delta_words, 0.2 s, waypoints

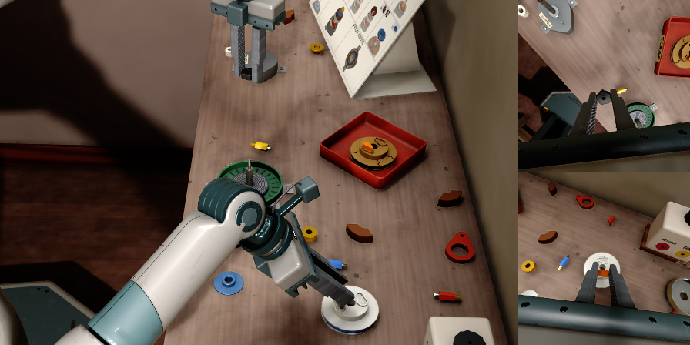R 127 887 753, 61 78 14, 22 0 -97, 21. L -16 810 1218, 0 100 0, 86 0 -52, 28. Base. Camera 951, 0 66 75, 100 0 0

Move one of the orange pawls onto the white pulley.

R right 11 away 3 close 21 L right 0 close 28 B500500500
